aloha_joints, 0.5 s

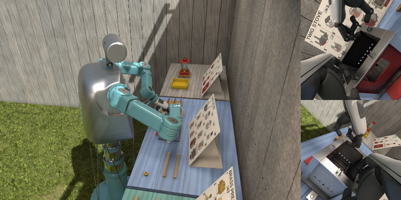R joints 75 59 -93 122 64 -41 9, 398 -147 116, 1 1 -100, 50 87 1, 17, tips 17 24 107, 17 70 108, 6 44 72. L joints 78 16 -103 122 28 -91 74, 383 8 117, 14 24 -96, -86 51 0, 18, tips 17 -24 107, 17 -70 108, 6 -44 71. Torso joints 359. Base. Camera -147 -1364 1073, 26 83 -50, 95 -32 -3
[1.367, 0.280, -1.792, 2.122, 0.481, -1.587, 1.299, 0.19, 0.017, -0.024, 0.107, 0.017, -0.070, 0.108, 0.006, -0.044, 0.071, 1.303, 1.022, -1.624, 2.133, 1.116, -0.720, 0.153, 0.18, 0.017, 0.024, 0.107, 0.017, 0.070, 0.108, 0.006, 0.044, 0.072, 0.359, 0.000, 0.000, 0.000]

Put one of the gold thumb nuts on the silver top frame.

[1.441, 0.283, -1.719, 2.179, 0.590, -1.643, 1.286, 0.18, 0.017, -0.024, 0.107, 0.017, -0.070, 0.108, 0.006, -0.043, 0.073, 1.383, 1.049, -1.577, 2.189, 1.216, -0.799, 0.149, 0.18, 0.016, 0.024, 0.107, 0.017, 0.070, 0.108, 0.006, 0.044, 0.074, 0.359, 0.000, 0.000, 0.000]
